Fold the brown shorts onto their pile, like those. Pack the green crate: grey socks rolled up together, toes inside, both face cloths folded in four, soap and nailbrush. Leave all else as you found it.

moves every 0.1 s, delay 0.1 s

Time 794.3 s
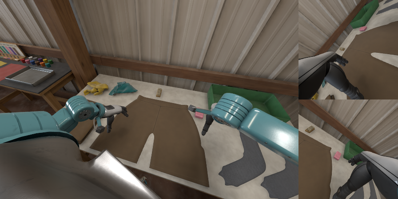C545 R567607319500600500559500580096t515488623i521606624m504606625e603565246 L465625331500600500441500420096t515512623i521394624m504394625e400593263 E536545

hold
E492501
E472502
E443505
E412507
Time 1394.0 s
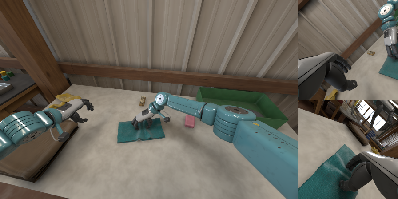C542 R495642346497600500401497489041t516522623i521576625m504579624e566574303 L433602337510591539477541412038t515479625i521427625m504427625e378578239 E495542

Rt500497501i500501501m500500501
Rt500492501i500504501m500502500
Rt500491501i500505500m500503500
Rt500491501
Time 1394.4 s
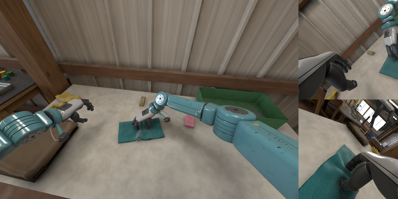C542 R495642346497600500401497489045t515518624i521578625m504579625e566574303 L433602337510591539477541412038t515479625i521427625m504427625e378578239 E495542

Rt500493500i500503500m500502500
Rt500494500i500502500
Rt500495500
Rt500502500i500499500
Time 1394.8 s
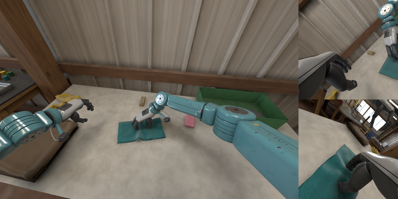C542 R495642346497600500401497489052t515513624i521580625m504580625e566574303 L433602337510591539477541412038t515479625i521427625m504427625e378578239 E495542

Rt500509500i500496500m500498500
Rt501514499i500492500m500496500
Rt501514498i500492499
Rt501512498i500492499m500495499
Ri500494499m500495499
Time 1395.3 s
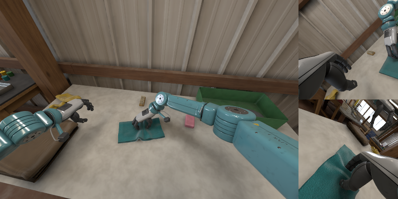C542 R495642346497600500401497489034t516525623i521573625m504577625e566574303 L433602337510591539477541412038t515479625i521427625m504427625e378578239 E495542

R501503499t500506500i500494500m500495500
hold
Rt500501500i500497500
R500503500m500498500
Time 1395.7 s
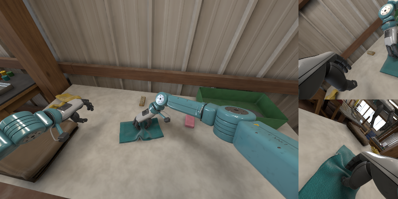C542 R495642346497600500401497489025t516531623i521569625m504572624e567574303 L433602337510591539477541412038t515479625i521427625m504427625e378578239 E495542

Rt500499500i500499500
Rt499496501i500501500
Rt499495502m500501501
Rt500501501i500498500m500500501
Rt500507499i500494499m500498500
Rt501510498i500492499m500496499
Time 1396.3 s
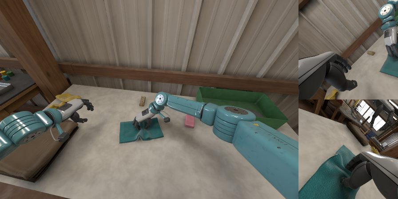C542 R495642346497600500401497489025t516529624i521568625m504570625e566574303 L433602337510591539477541412038t515479625i521427625m504427625e378578239 E495542

Rt501510498i500492499m500496499
Rt500508498m500496499
Rt500507498i500493498
Rt500507498m500496499
hold
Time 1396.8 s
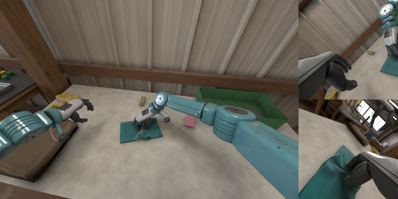C542 R495642346497600500401497489015t516535623i521564625m504566625e566574303 L433602337510591539477541412038t515479625i521427625m504427625e378578239 E495542

hold
Ri499494499m500497500
hold
Ri500493498
Rt500507498i500493498m500497499
hold
Rm500497499
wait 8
R502501499
R502498499
R501493500
R500486500t500507498
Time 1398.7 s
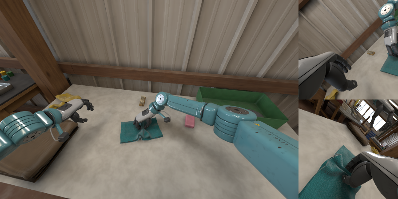C542 R495641346497600500401497489014t516535623i521563625m504565624e567573303 L433602337510591539477541412038t515479625i521427625m504427625e378578239 E495542

R500480500500499499500
R501477500
R501477500
R501477500499500500500m500498500
